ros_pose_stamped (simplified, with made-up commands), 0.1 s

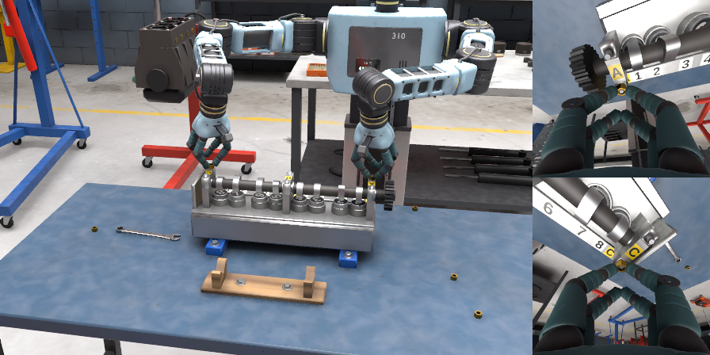R 498 -404 990, -22 -20 -96, 68 -73 0, 8, tips 18 -12 131, 19 13 131, -19 6 128, -19 -7 128. L 492 -4 987, -28 7 -96, -28 -96 1, 8, tips 19 13 131, 19 -12 130, -19 -7 128, -19 6 128. Base. Camera 1728 -16 1516, -89 -18 -41, -19 98 -1
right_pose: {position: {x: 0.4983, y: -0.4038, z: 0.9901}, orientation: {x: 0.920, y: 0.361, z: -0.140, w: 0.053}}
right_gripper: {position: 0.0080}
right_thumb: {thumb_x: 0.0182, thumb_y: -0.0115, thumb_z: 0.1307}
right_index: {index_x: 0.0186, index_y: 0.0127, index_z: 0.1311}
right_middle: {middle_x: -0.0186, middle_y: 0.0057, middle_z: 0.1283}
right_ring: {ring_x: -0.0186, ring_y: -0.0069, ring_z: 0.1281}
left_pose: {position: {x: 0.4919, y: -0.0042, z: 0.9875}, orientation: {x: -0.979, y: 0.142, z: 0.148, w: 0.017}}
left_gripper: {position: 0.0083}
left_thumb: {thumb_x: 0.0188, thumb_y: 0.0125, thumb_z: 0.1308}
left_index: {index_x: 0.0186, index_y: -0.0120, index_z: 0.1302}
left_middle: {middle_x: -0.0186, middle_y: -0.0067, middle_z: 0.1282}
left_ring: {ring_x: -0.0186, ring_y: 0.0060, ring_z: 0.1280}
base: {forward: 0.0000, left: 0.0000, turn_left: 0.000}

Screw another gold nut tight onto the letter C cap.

right_pose: {position: {x: 0.4934, y: -0.3952, z: 0.9900}, orientation: {x: 0.988, y: 0.046, z: -0.150, w: 0.005}}
right_gripper: {position: 0.0000}
right_thumb: {thumb_x: 0.0182, thumb_y: -0.0047, thumb_z: 0.1272}
right_index: {index_x: 0.0186, index_y: -0.0003, index_z: 0.1265}
right_middle: {middle_x: -0.0186, middle_y: 0.0016, middle_z: 0.1263}
right_ring: {ring_x: -0.0186, ring_y: -0.0020, ring_z: 0.1260}
left_pose: {position: {x: 0.4941, y: 0.0006, z: 0.9879}, orientation: {x: -0.932, y: 0.330, z: 0.144, w: 0.050}}
left_gripper: {position: 0.0000}
left_thumb: {thumb_x: 0.0187, thumb_y: 0.0061, thumb_z: 0.1286}
left_index: {index_x: 0.0186, index_y: 0.0007, index_z: 0.1245}
left_middle: {middle_x: -0.0186, middle_y: -0.0023, middle_z: 0.1264}
left_ring: {ring_x: -0.0186, ring_y: 0.0010, ring_z: 0.1263}
base: {forward: 0.0000, left: -0.0001, turn_left: 0.000}
